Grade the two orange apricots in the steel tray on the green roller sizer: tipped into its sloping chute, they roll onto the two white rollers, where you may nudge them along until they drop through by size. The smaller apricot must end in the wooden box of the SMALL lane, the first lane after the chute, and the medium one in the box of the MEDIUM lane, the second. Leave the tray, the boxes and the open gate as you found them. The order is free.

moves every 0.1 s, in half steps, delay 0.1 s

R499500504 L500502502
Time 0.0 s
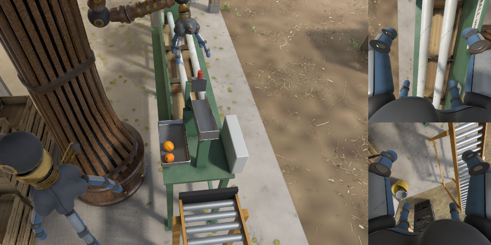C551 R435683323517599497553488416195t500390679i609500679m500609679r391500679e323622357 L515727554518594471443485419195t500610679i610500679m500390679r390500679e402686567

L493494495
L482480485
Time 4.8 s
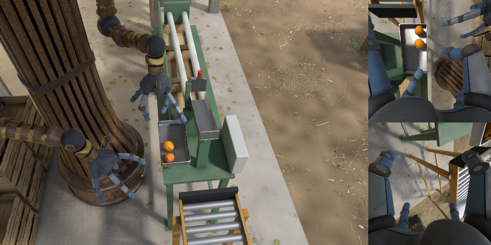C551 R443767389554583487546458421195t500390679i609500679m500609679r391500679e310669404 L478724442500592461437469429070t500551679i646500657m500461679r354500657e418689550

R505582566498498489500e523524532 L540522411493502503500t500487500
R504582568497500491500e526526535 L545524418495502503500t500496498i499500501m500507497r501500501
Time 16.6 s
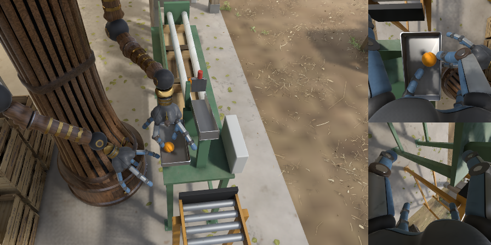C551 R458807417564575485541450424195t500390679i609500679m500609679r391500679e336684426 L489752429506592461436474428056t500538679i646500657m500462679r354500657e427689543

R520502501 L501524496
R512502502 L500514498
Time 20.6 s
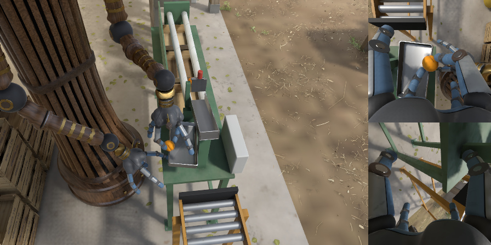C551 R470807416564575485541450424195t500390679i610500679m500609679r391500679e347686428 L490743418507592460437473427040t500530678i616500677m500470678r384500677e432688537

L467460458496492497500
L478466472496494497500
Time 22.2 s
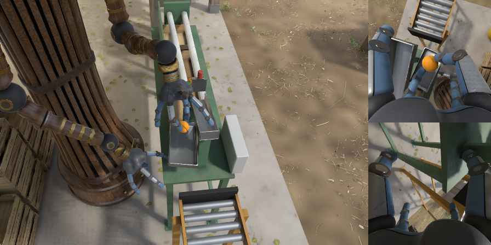C551 R470807416564575485541450424195t500390679i610500679m500609679r391500679e347686428 L506709423526586455462466414040t500530678i616500677m500470678r384500677e434687535

L578470544493478495500
L575506537492480497500
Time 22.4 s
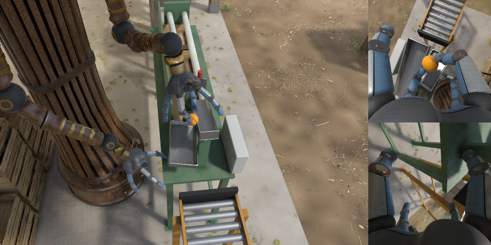C551 R470807416564575485541450424195t500390679i610500679m500609679r391500679e347686428 L515704427531584455469464412040t500530678i616500677m500470678r384500677e435687536

L563538525492482497500
L540552515496488497500
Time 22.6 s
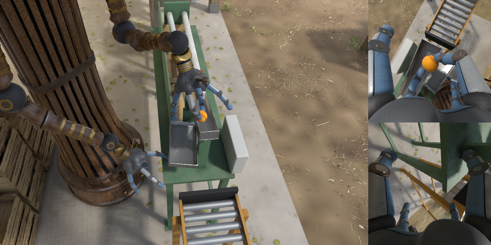C551 R470807416564575485541450424195t500390679i610500679m500609679r391500679e347686428 L524706431535582455475462411040t500530678i616500677m500470678r384500677e436687536

L517548507
L504540503
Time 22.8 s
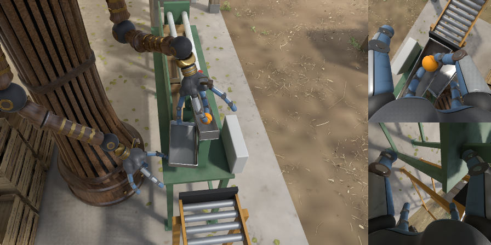C551 R470807416564575485541450424195t500390679i610500679m500609679r391500679e347686428 L528712432537582456478461410040t500530678i616500677m500470678r384500677e436688537

L498534502t500496498m500507497
L498522502t500499499m500503499
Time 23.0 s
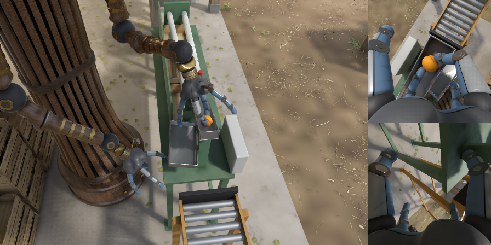C551 R470807416564575485541450424195t500390679i610500679m500609679r391500679e347686428 L528716432537582456478461410040t500530678i616500677m500470678r384500677e435688538

L498510502t500501500m500499500
Lt500501500m500498500
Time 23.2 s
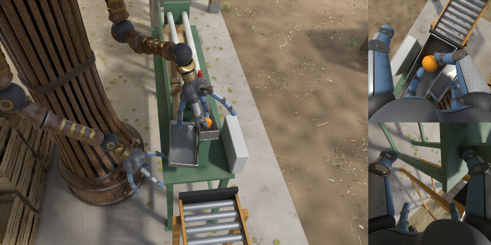C551 R470807416564575485541450424195t500390679i610500679m500609679r391500679e347686428 L528718432537582456478461410042t500531678i616500677m500469679r384500677e434688538

L498502502t500501500m500498500
Lt500504500i507500497m500496500r493500497
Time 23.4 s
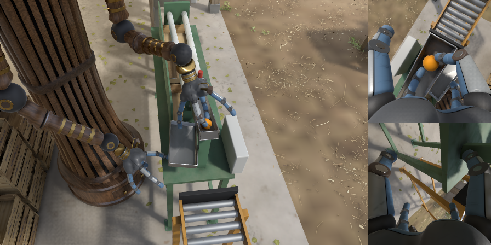C551 R470807416564575485541450424195t500390679i610500679m500609679r391500679e347686428 L528718432537582456478461410043t500531678i616500677m500468679r384500677e434688539

Lt500509500i516500491m500491500r484500491
Li517500490r483500490
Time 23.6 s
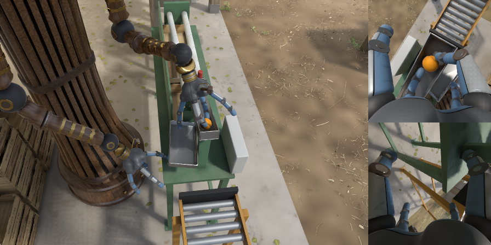C551 R470807416564575485541450424195t500390679i610500679m500609679r391500679e347686428 L528718432537582456478461410048t500533678i619500676m500466679r381500676e434688539

Lt500506500i516500489r484500490
Li514500490r486500490
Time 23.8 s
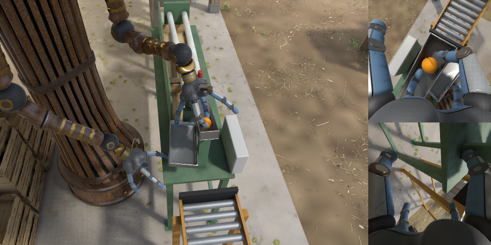C551 R470807416564575485541450424195t500390679i610500679m500609679r391500679e347686428 L528718432537582456478461410060t500539678i631500669m500460679r369500669e434688539

R496500501 Li511500492r488500491
R488498500
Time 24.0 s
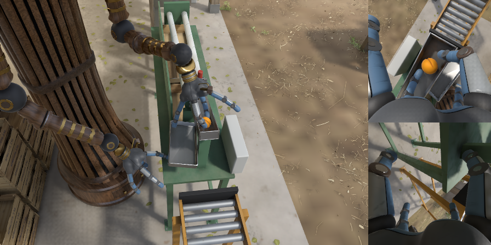C551 R470807416564575485541450424195t500390679i610500679m500609679r391500679e347686428 L528718432537582456478461410062t500541678i639500663m500459679r361500663e434688539

R474494496 L499492506i505500496
R457488492 L500470514r498500498
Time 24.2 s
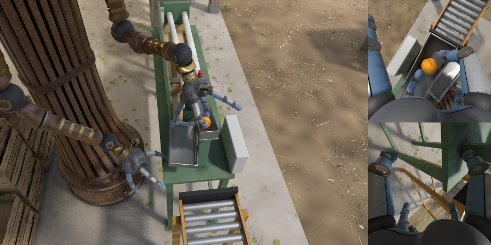C551 R468807416564575485541450424195t500390679i610500679m500609679r391500679e346685428 L528718432537582456478461410063t500541678i643500660m500459679r355500659e434688539

R444484494 L506448525
R436484495 L521438542502500498500
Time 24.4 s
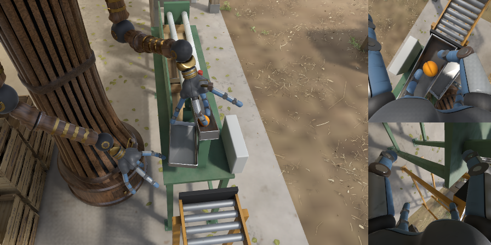C551 R463805415564575485541450424195t500390679i610500679m500609679r391500679e340685425 L528714434537582456478461410063t500541678i646500658m500459679r355500658e434688539

R436484495 L532436558502498498500
R438484495 L538438572504496499500
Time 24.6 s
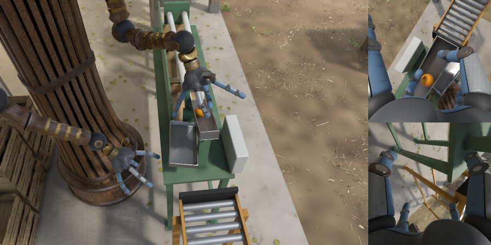C551 R455803414564575485541450424195t500390679i610500679m500609679r391500679e333683423 L531706439538582456478462410063t500541678i646500658m500459679r354500657e435688539

R448486497 L535442581506496499500
R464492498 L523448589506496499500
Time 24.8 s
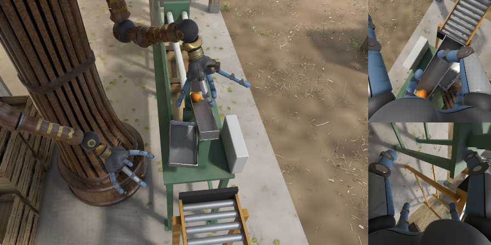C551 R449801414564575485541450424195t500390679i610500679m500609679r391500679e326681420 L535699448539582458479464409063t500541678i646500658m500459679r354500657e436688539

R478496498 L510454597506496499500
R490498500 L499462601507496497500
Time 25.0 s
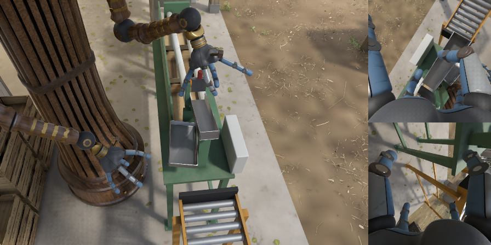C551 R446800413564575485541450424195t500390679i610500679m500609679r391500679e322680419 L537694458540583460480466408063t500541678i646500658m500459679r354500657e437688540

L496472603507494497500
L500490606509494497500
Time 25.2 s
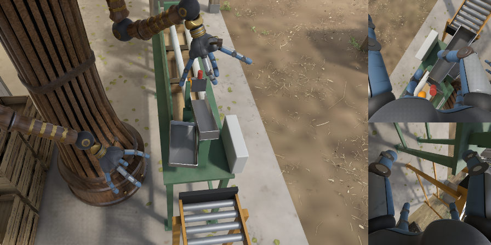C551 R445800413564575485541450424195t500390679i610500679m500609679r391500679e321680419 L537690469542583463481468407063t500541678i646500658m500459679r354500657e435688542

L511512601511494498500
L528542584509494497500
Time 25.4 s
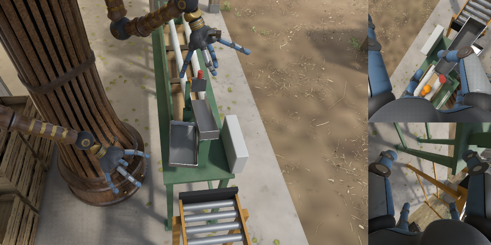C551 R445800413564575485541450424195t500390679i610500679m500609679r391500679e321680419 L538689480543583466482471406063t500541678i646500658m500459679r354500657e432689545

L541568566509494497500
L546582551509494497500
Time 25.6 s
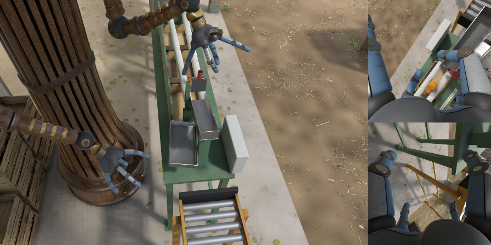C551 R445800413564575485541450424195t500390679i610500679m500609679r391500679e321680419 L541695489545584469484474405063t500541678i646500658m500459679r354500657e429689548

L544588538507496497500
L539590533504496499500
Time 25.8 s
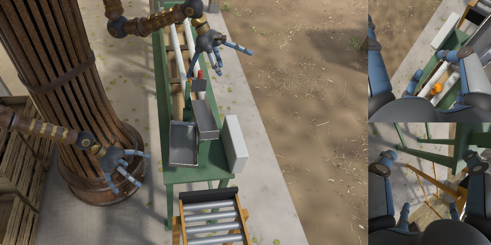C551 R445800413564575485541450424195t500390679i610500679m500609679r391500679e321680419 L547704494546585473485477404063t500541678i646500658m500459679r354500657e428689549

L530582527504496499500
L519566521505498497500
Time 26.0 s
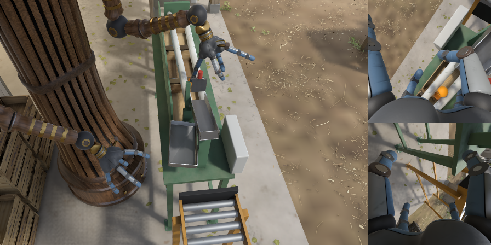C551 R445800413564575485541450424195t500390679i610500679m500609679r391500679e321680419 L551714497546585475487478403063t500541678i646500658m500459679r354500657e427689550

L510546514503498496500
L503522507
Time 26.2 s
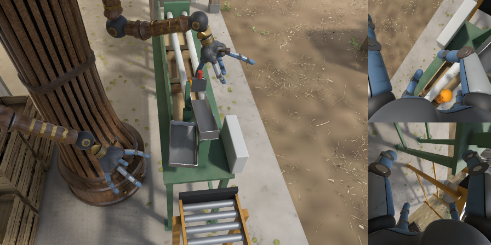C551 R445800413564575485541450424195t500390679i610500679m500609679r391500679e321680419 L553720499547585476487480403063t500541678i646500658m500459679r354500657e426689550

L498506502
hold
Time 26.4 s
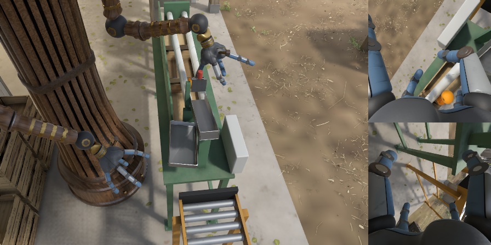C551 R445800413564575485541450424195t500390679i610500679m500609679r391500679e321680419 L553722500547585476487480403063t500541678i646500658m500459679r354500657e425689550

hold
hold
L499524504
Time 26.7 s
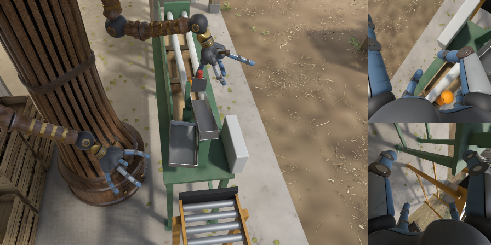C551 R445800413564575485541450424195t500390679i610500679m500609679r391500679e321680419 L553722500547585477488480403063t500541678i646500658m500459679r354500657e425689551

L501548508
L502556513
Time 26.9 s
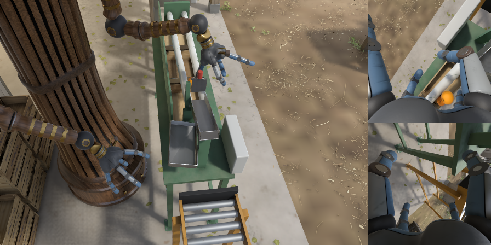C551 R445800413564575485541450424195t500390679i610500679m500609679r391500679e321680419 L553723500547585477487480403063t500541678i646500658m500459679r354500657e425689551

L502550514502500500500
L498536524504498501500
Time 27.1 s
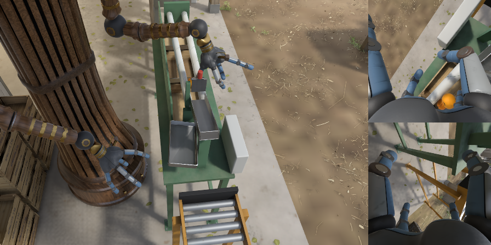C551 R445800413564575485541450424195t500390679i610500679m500609679r391500679e321680419 L554730501547585477488480403063t500541678i646500658m500459679r354500657e424689551

L496522536504498499500
L494510546504498499500
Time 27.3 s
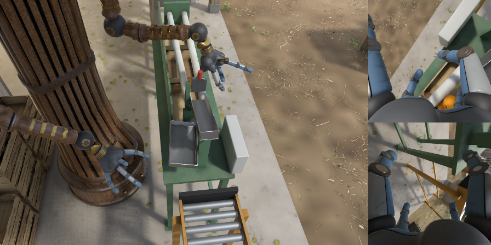C551 R445800413564575485541450424195t500390679i610500679m500609679r391500679e321680419 L554734503547586478488482402063t500541678i646500658m500459679r354500657e423689552

L493504552504496499500
L492504557506496499500
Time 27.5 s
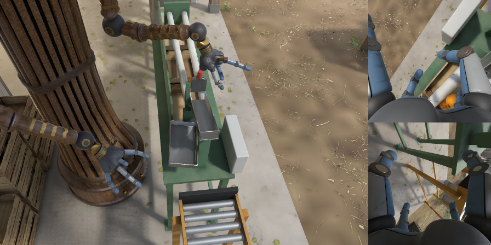C551 R445800413564575485541450424195t500390679i610500679m500609679r391500679e321680419 L553735508548586480489483402063t500541678i646500658m500459679r354501658e421689553

L491506561506496499500
L491506563506496499500
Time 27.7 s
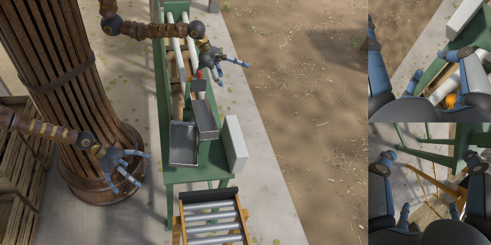C551 R445800413564575485541450424195t500390679i610500679m500609679r391500679e321680419 L553735514548586483491485402063t500541678i646500658m500459679r354501658e419689554

L491506563506498499500r500499500
L493506564508496499500
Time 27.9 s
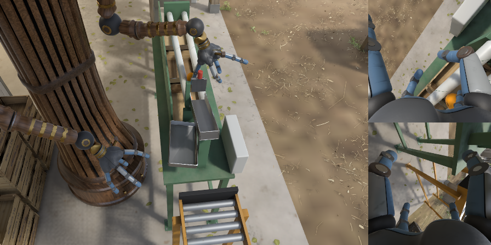C551 R445800413564575485541450424195t500390679i610500679m500609679r391500679e321680419 L552736521549586485492487401063t500541678i646500658m500459679r354501658e417689555

L491508563508496499500
L491508565506496501500
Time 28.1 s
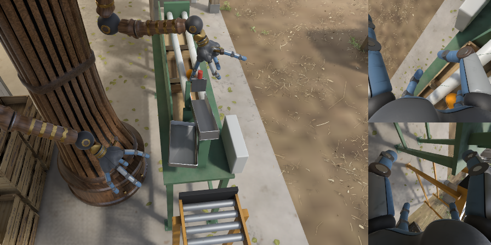C551 R445800413564575485541450424195t500390679i610500679m500609679r391500679e321680419 L551736528549586488493490401063t500541678i646500658m500459679r354500658e415689556

L491506565506496499500
L491504563508496499500
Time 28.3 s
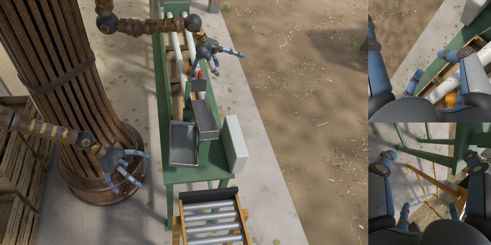C551 R445800413564575485541450424195t500390679i610500679m500609679r391500679e321680419 L550737536549587491495492400063t500541678i646500658m500459679r354500658e413689557

L491506565508496499500
L491506565508496499500r499499500
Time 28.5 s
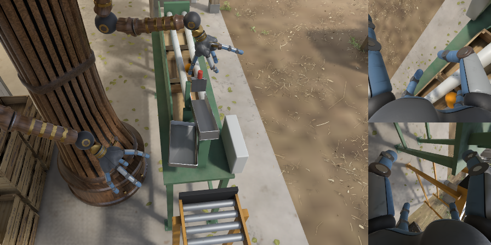C551 R445800413564575485541450424195t500390679i610500679m500609679r391500679e321680419 L549738543549587494497495400063t500541678i646500658m500459679r354500658e412689557

L491506563508496499500
L493506564506498499500
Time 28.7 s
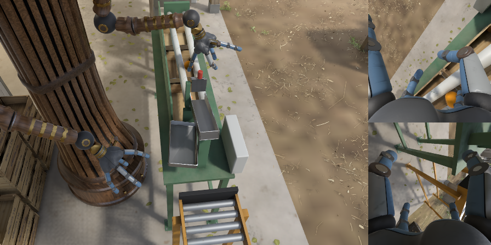C551 R445800413564575485541450424195t500390679i610500679m500609679r391500679e321680419 L548738550549587497498498400063t500541678i646500658m500459679r354500657e410689558

L493508566506498499500r498499498e495500495
L491508565508496499500r498499498
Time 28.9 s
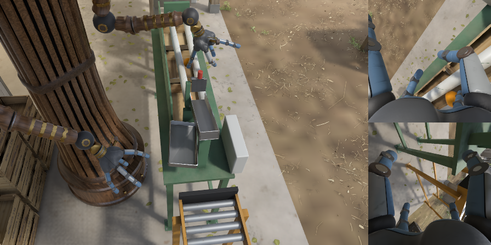C551 R445800413564575485541450424195t500390679i610500679m500609679r391500679e321680419 L548739557550587500499500400063t500541678i646500658m500459679r354500658e409689558

L491506563508496499500r498499498
L491506563508496499500r498499498
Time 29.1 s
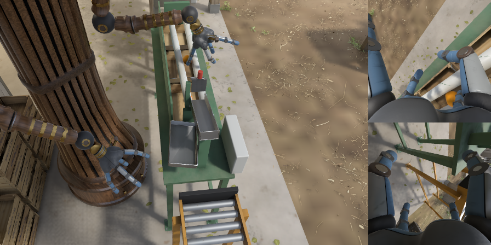C551 R445800413564575485541450424195t500390679i610500679m500609679r391500679e321680419 L547739564550587503501503400063t500541678i646500658m500459679r353500657e409689557

L491506563508496499500
L491504561506496499500r499499498
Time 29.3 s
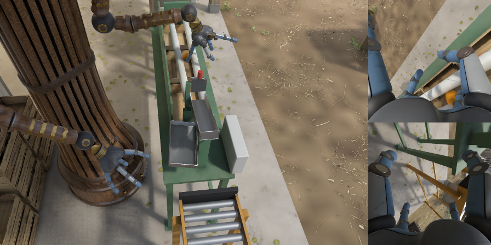C551 R445800413564575485541450424195t500390679i610500679m500609679r391500679e321680419 L546740571550587506502506400063t500541678i646500658m500459679r354500657e408688558

L490504555506498499500
L491504549506498501500r499499499
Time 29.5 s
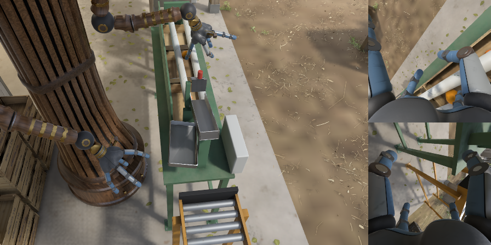C551 R445800413564575485541450424195t500390679i610500679m500609679r391500679e321680419 L546740578550586509504508400063t500541678i646500658m500459679r354500657e408688558

L493504539504498501500r496500496
L496502522r496501496
